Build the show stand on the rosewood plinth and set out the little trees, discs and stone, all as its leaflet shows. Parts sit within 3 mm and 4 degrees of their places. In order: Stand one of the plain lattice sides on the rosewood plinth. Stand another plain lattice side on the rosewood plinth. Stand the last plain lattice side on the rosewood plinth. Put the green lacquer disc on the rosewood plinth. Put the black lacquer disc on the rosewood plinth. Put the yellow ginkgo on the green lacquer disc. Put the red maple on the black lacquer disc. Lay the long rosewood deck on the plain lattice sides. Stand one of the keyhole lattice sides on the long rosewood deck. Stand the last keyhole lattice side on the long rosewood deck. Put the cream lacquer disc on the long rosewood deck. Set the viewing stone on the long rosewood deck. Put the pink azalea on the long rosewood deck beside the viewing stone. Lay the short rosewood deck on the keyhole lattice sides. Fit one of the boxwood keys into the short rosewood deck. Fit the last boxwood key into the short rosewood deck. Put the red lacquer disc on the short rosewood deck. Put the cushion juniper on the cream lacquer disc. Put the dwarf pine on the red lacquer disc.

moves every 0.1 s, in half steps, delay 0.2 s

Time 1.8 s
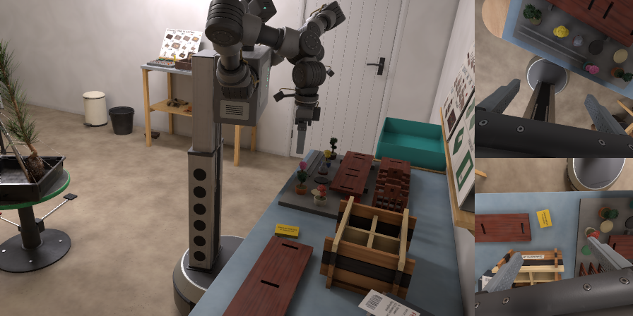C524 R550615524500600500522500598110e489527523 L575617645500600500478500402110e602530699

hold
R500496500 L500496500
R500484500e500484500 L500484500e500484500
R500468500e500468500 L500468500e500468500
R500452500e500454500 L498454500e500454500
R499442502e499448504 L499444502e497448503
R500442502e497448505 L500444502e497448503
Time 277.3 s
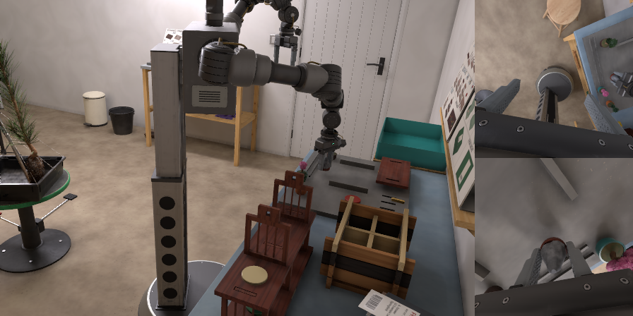C524 R595674611501600500426500433043e575573565 L555585696500600500551500414110e517510745

R496494470500482500500
R499496482498490500500
R500498492498494500500
hold
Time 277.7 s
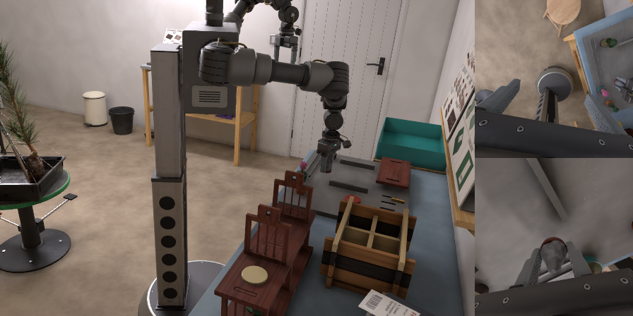C524 R595673606500600500433500426043e577570558 L555585696500600500551500414110e517510745

R500500498500500500500
hold
hold
B500500497
B500500486
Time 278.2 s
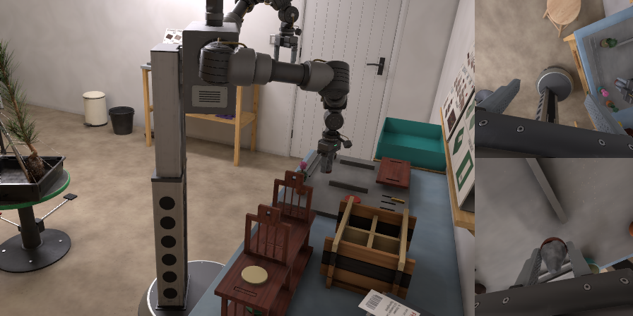C524 R595673606500600500434500425043e577570558 L555585696500600500551500414110e517510745

B500500469
L503500495 B500500452
R500500494 B500500440
B500500431
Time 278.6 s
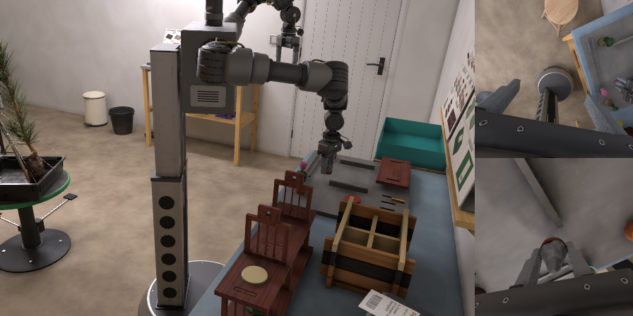C524 R594673597500600499428500430043e573570550 L562585690500600499544499410110e527510740

R500498494 B500500426
L498498499 B500500426
R498498500 B500500429
B500500438
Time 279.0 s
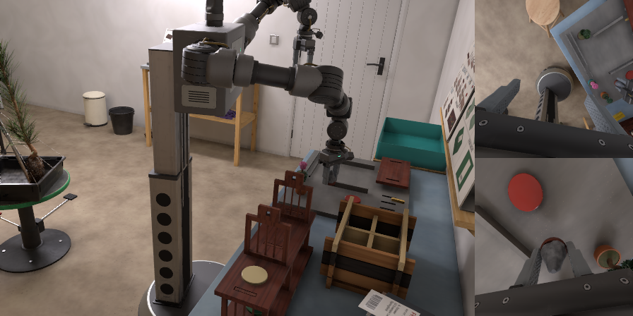C524 R590673569500600500415500447043e559570529 L577585667500600500525500403110e554510725

B500500447
R500498502 B500500463
L499500504 B500500478
R500498506
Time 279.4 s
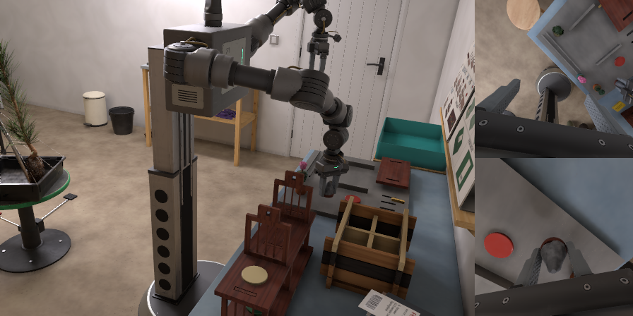C524 R583673552500600500409500459043e546570515 L585585651500600500511500401110e571510710

R500498506 L498500509
hold
hold
hold
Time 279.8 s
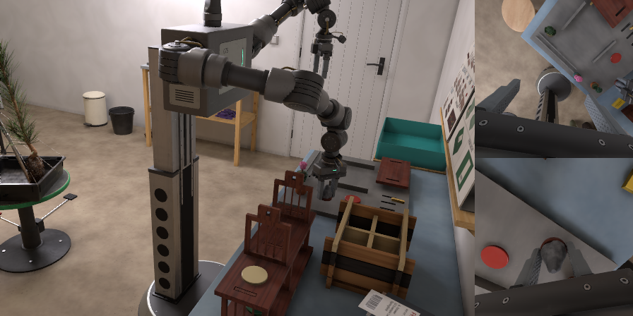C524 R582673550500600500408500461043e545570515 L586585649500600500508500400110e572510709

hold
R497486495500498500500
R494470491500494500500
R489440482500488500500
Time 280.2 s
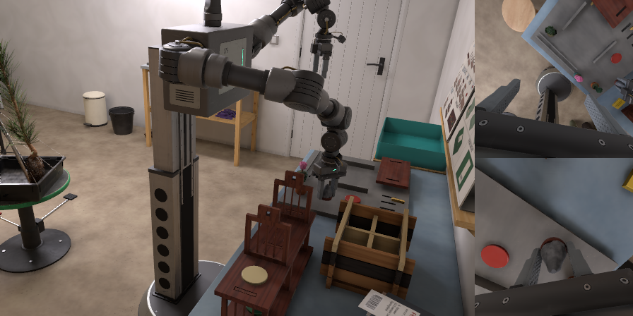C524 R582673550500600500408500461043e545570514 L586585649500600500508500400110e572510709

R483418473500482500500
R480398462500476500500
R476392456500472500500
R471394450500468502500e469406442
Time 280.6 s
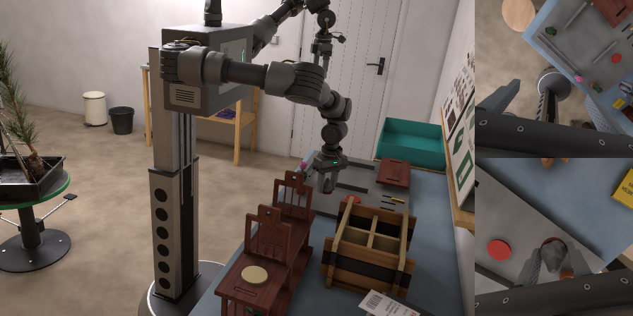C524 R580661546501600499412500453043e543558506 L586585649500600500508500400110e572510709

R467406444500464502500
R464422439500460502500
R463440437500458502500
R462450433500458502500
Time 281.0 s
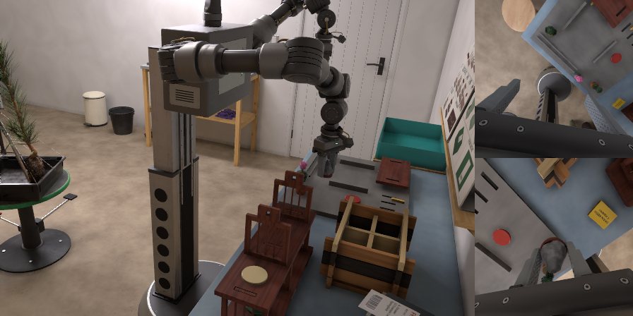C524 R573640535501600500427500432043e536542495 L586585649500600500508500400110e572510709

R464454433500458500500
R463456435500460500500
R463456435500460500500e447456454
R463456435500458502500e446454458
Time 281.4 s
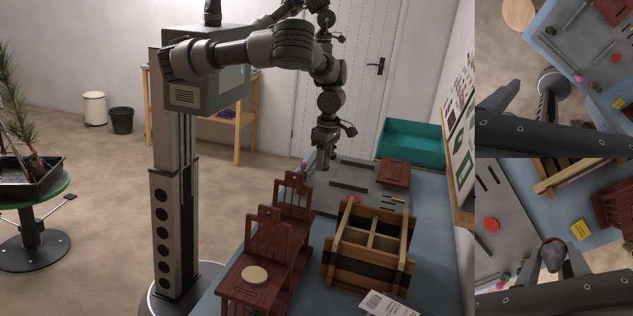C524 R567631523501600500446500416043e526533484 L586585649500600500508500400110e572510709

R463454435500458500500
R463454437500458500500
R463456435500458500500
R465456435499458502500
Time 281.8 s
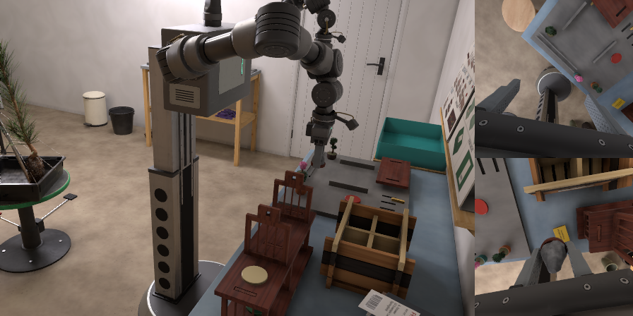C524 R560623511501600500472501404043e515525475 L586585649500600500508500400110e572510709

R465456435498458500500
R463456435500458500500
R463460435500458500500
R463468435500458502500
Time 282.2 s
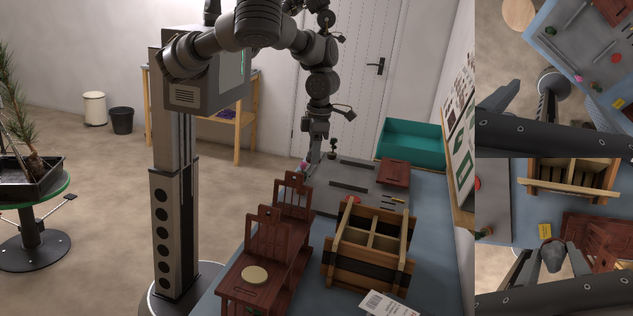C524 R552613496501600500504500400043e503519468 L586585649500600500508500400110e572510709

R463480435498458500500e445484479
R463490435500458500500e446498475
R463498435500458500500e446516468
R463500435500458500500e450522467
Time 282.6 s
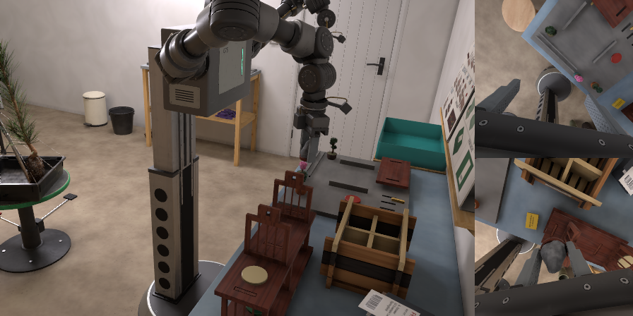C524 R545609484500600500532500405043e491516463 L585585649500600500508500400110e572510709

R463502435500458500500
R462512433498458500500
R463528435498460500500
R465548437500458500500
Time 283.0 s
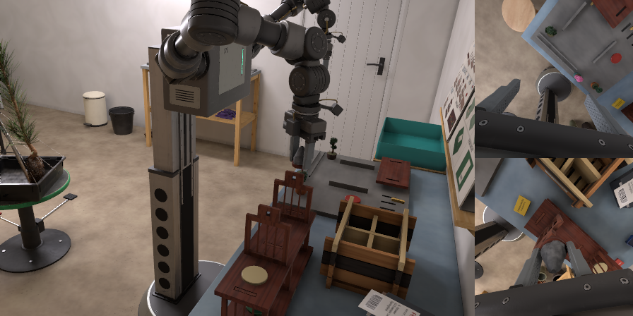C524 R539609472500600501555500416043e481520457 L586585649500600500508500400110e572510709

R465560437500458500500e466552472
R463568435500458500500e466558472
R462568433498458500500e464562472
R466572439500460500500e471562476
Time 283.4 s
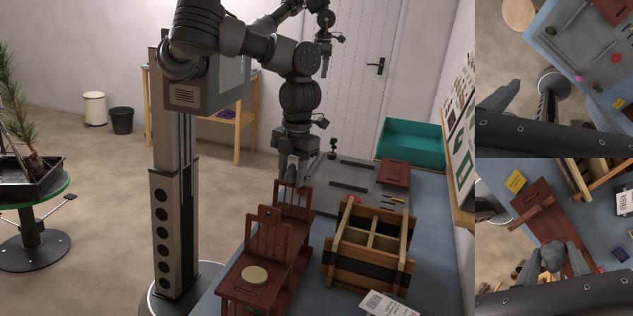C524 R532619460500600500576500435043e474529451 L586585649500600500508500400110e572510709

R470580446500464500500e476564479
R481580466500478498500e488562485
R490572484498490499500e502552491
R499554496e505538495
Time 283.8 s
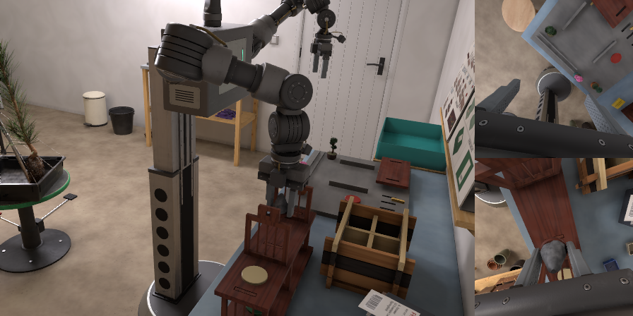C524 R525636448500600501590501457043e469541447 L585585649500600500508500400110e572510709

R500534502e503526497
R500514502
hold
R500498500
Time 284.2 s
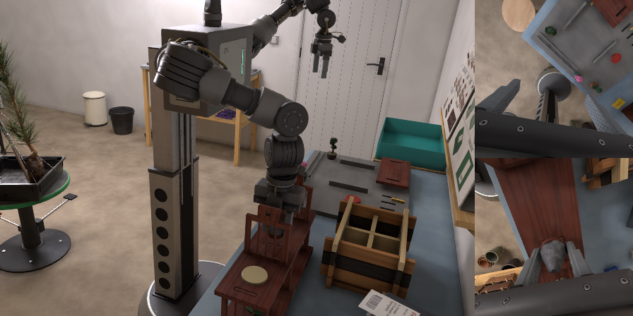C524 R525644447500600500591500458043e470547446 L586585649500600500508500400110e572510709

hold
hold
R500510502500496500500
R499522502500492500500
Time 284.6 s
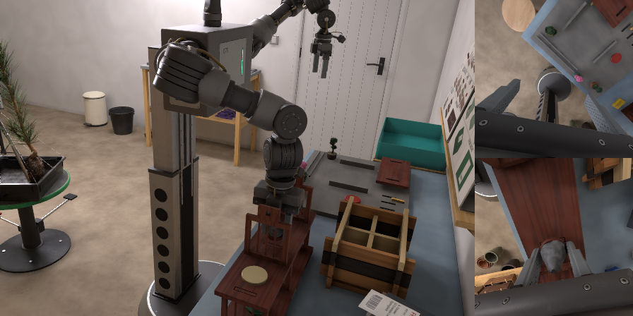C524 R524644447500600500591500458043e470547446 L586585649500600500508500400110e572510709

R497532503500490500500
R496532501500490500500
R498524500e500524498
R500516500e500520498
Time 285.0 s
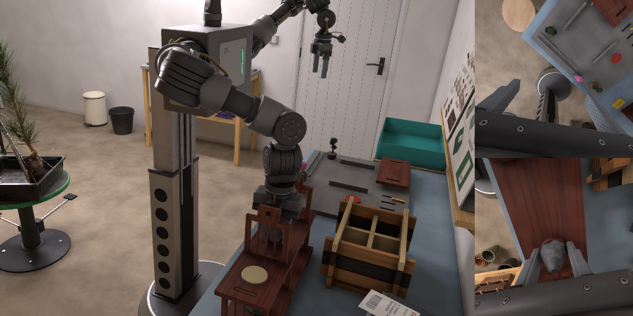C524 R524649448500600500593500464043e471550446 L586585649500600500508500400110e572510709

Re498514499
R500502500
hold
hold
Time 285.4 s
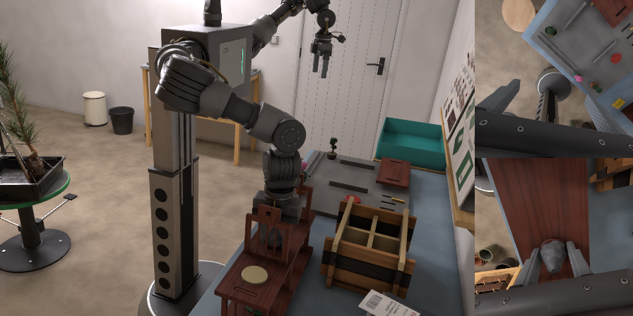C524 R524651448500600500593500464043e471553446 L585585649500600500508500400110e572510709

hold
R500502500500500500517
hold
hold
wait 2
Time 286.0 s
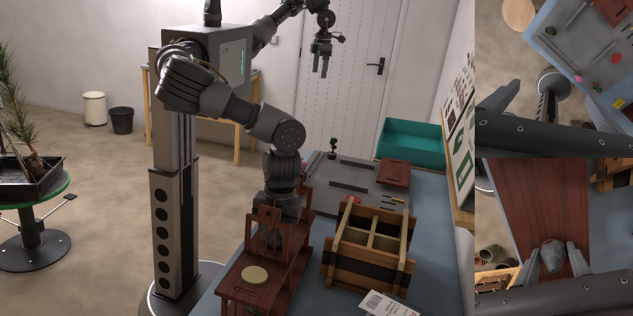C524 R524651448500600500593500464055e471553446 L585585649500600500508500400110e572510709

hold
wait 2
R500500500500504500500
R500500500500508500500
R500500500500514500500
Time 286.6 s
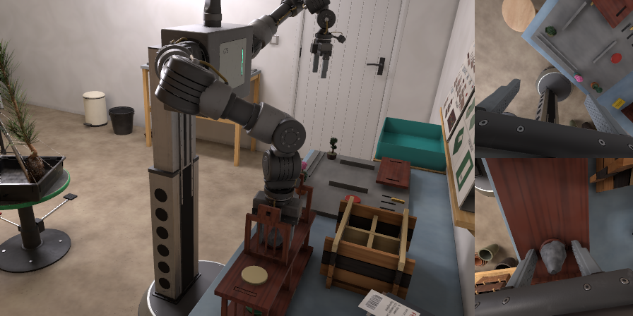C524 R524651448500600500593500464060e471553446 L585585649500600500508500400110e572510709

R500498500500518500500
R500498500500516500500
R500498500500512500500
hold
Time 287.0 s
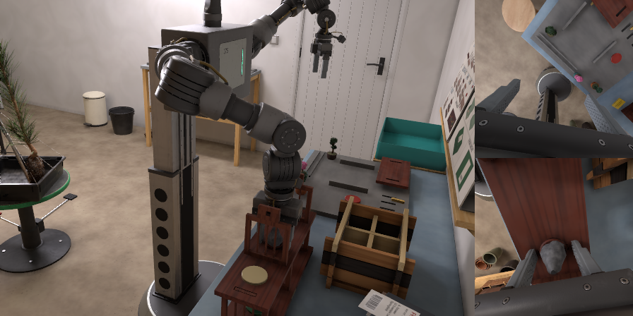C524 R524651448500600500589500454060e471553446 L586585649500600500508500400110e572510709

hold
hold
R500500500500500500460
R500500500500500500460
R500500500500500500460
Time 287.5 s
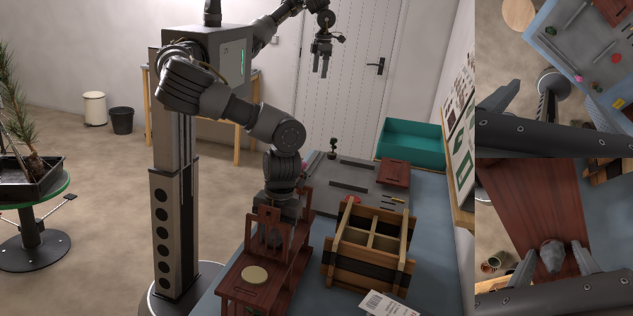C524 R524651448500600500588500452060e470553446 L586585649500600500508500400110e572510709

R500500500500500500460
R500500500500500500490
R500500500500500500490
R500500500500500500490
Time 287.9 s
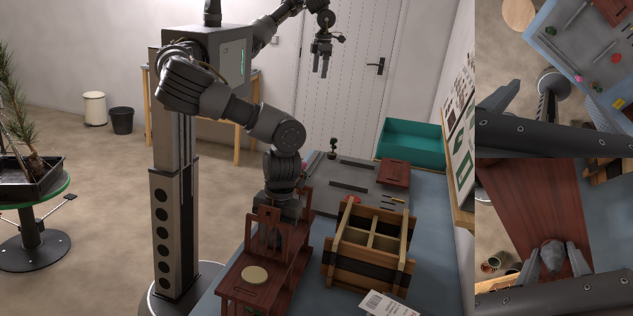C524 R524651448500600500588500452043e471553446 L585585649500600500508500400110e572510709

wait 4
R500494500
R500490500
hold
hold
hold
R500500502500498500500
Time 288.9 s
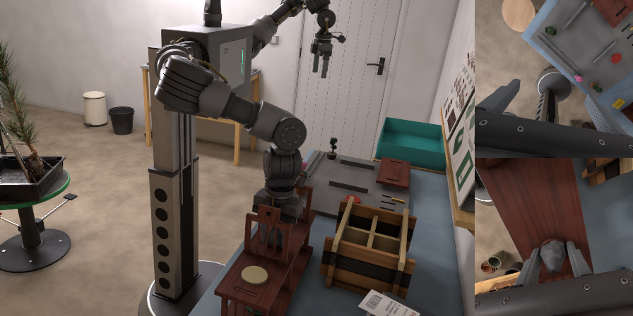C524 R524650448500600500588500452043e470553446 L585585649500600500508500400110e572510709

R499500502500494500500
R498500500500488500500
R498500500500484500500
R498500500500484500500
R499500502500486500500
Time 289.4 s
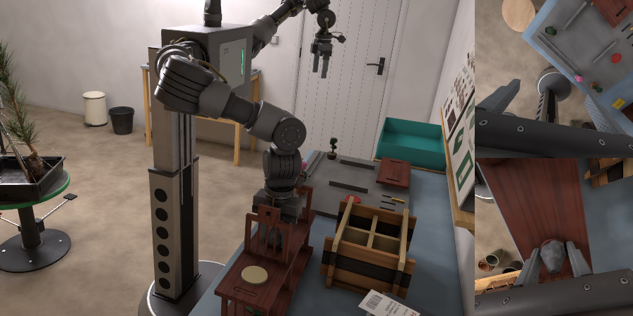C524 R524650448500600500591500459043e470553446 L586585649500600500508500400110e572510709

R498504500
R500506500500496500500
R500506500
hold
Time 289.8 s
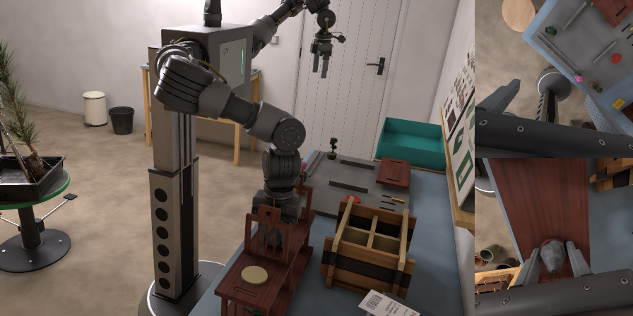C524 R524651448500600500593500464043e470553446 L586585649500600500508500400110e572510709

hold
R500500500500500500517
hold
hold
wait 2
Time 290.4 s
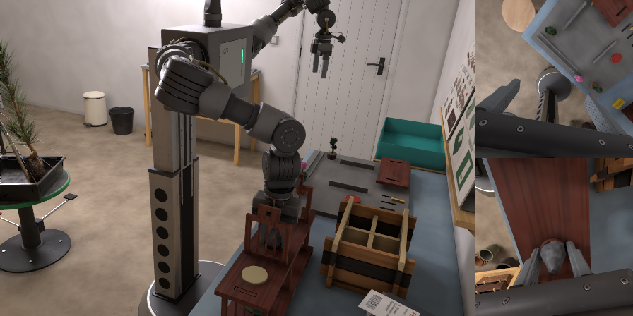C524 R524651448500600500593500464055e470553446 L586585649500600500508500400110e572510709

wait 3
R500500500500504500500
R500500500500508500500
R498500500500514500500
R498498500500518500500
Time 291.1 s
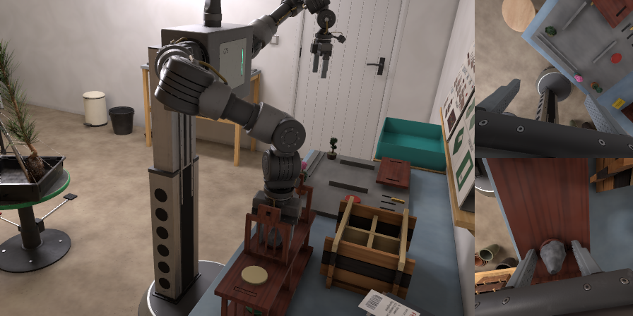C524 R524651448500600500593500463060e470553446 L586585649500600500508500400110e572510709

R499498502500516500500
R500498502500510500500
hold
R500500500500502500500
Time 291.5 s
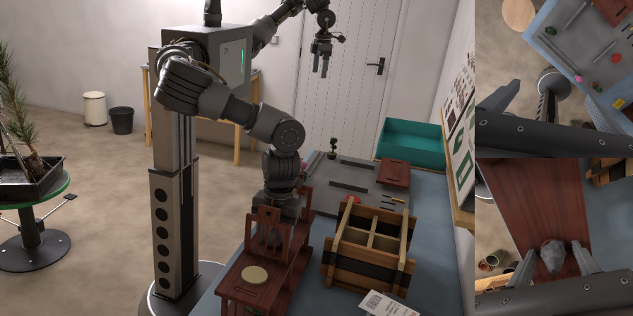C524 R524651448500600500589500454060e470553446 L585585649500600500508500400110e572510709

hold
R500500500500500500460
R500500500500500500460
R500500500500500500460
R500500500500500500460
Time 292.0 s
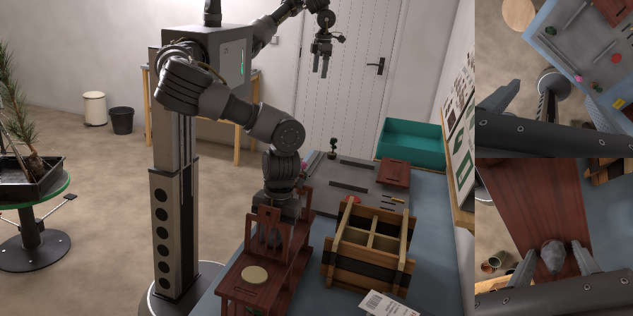C524 R524651448500600500588500452060e470553446 L586585649500600500508500400110e572510709

R500500500500500500460
R500500500500500500490
R500500500500500500490
R500500500500500500490
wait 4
R500494500
R500490500
hold
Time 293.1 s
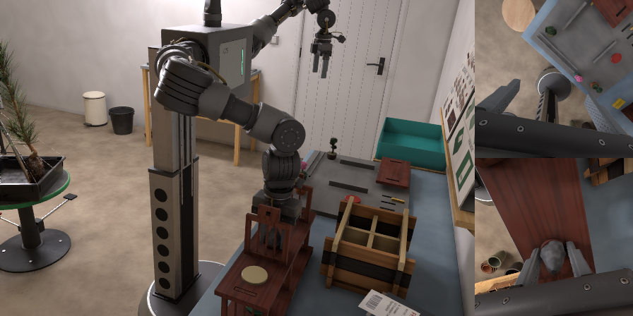C524 R524651448500600500588500452043e470553446 L585585649500600500508500400110e572510709

hold
hold
R500498500500498500500
R500500500500494500500
R500500500500488500500
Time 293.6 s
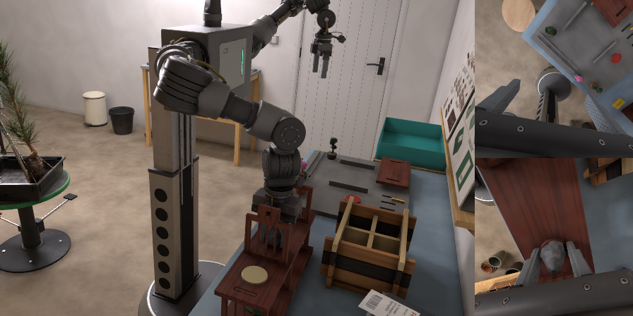C524 R524650448500600500588500452043e470553446 L585585649500600500508500400110e572510709

R500500500500484500500
R502500500500484500500
R502502500500486500500
R500504500
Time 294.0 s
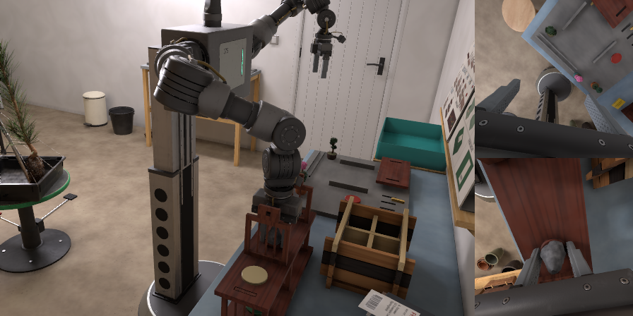C524 R524650448500600500592500461043e470553446 L586585649500600500508500400110e572510709

R498506500500496500500
hold
R500502500
R500500500
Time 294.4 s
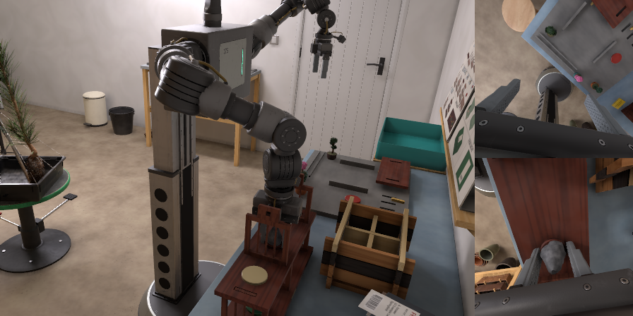C524 R524651448500600500594500465043e470553446 L586585649500600500508500400110e572510709

hold
hold
R500500500500500500517
hold
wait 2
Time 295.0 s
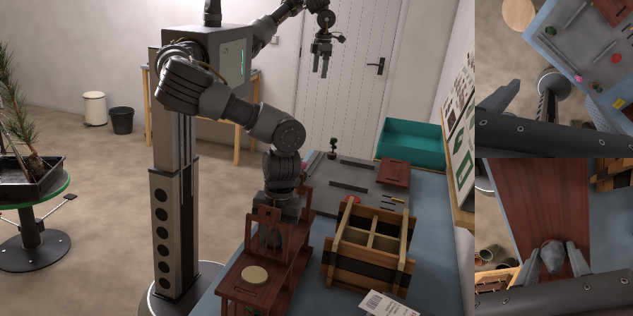C524 R524651448500600500594500465049e470553446 L586585649500600500508500400110e572510709

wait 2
R500500500500504500500
R500500500498508500500
R500498500498514500500
R498498500500518500500
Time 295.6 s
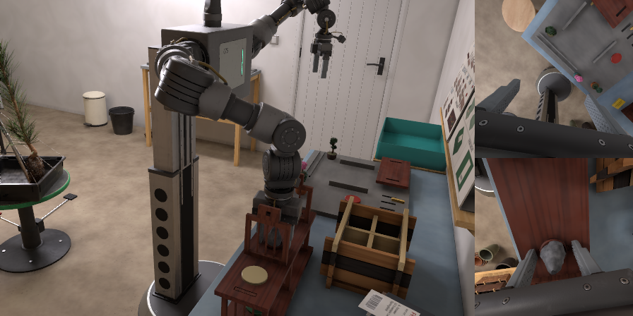C524 R524651448500600500593500462060e470553446 L585585649500600500508500400110e572510709

R498498500500516500500
R500500500500510500500
hold
R500500500500502500500
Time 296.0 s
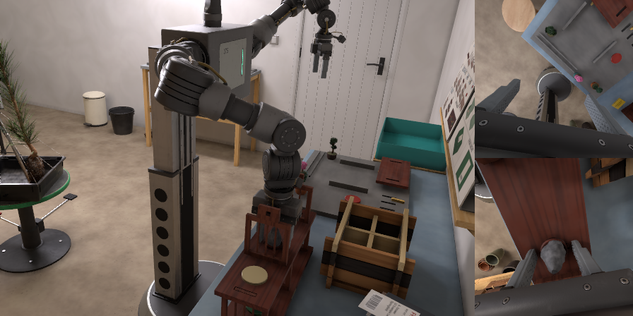C524 R524651448500600499588500453060e470554446 L585585649500600500508500400110e572510709

hold
R500500500500500500460
R500500502500500500460
R500500502500500500460
R500498500500500500460
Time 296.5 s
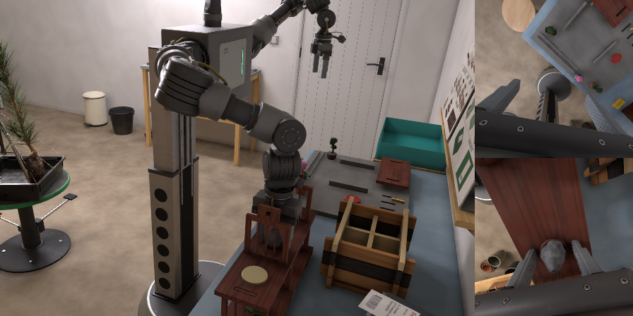C524 R524651448500600499588500453056e470554446 L586585649500600500508500400110e572510709

R500498500500500500490
R500500500500500500490
R500500500500500500490
hold
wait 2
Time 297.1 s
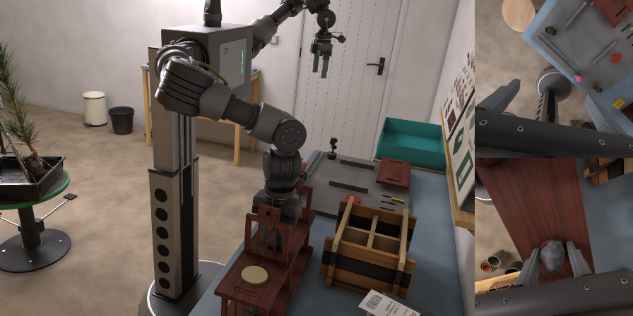C524 R524651448500600499588500453043e470554446 L586585649500600500508500400110e572510709

hold
R500494500
R500490500
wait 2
R498498500
hold
